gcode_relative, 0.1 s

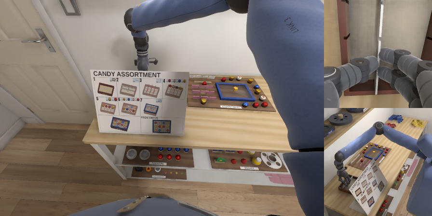R 780 192 52, -12 0 -99, -99 -9 12, 0, tips 0 -10 175, 15 9 177, -15 9 177. Base. Camera 135 8 553, 66 8 -75, 11 -99 0

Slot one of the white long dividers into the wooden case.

G91 G1 X0.0 Y0.0 Z-4.2
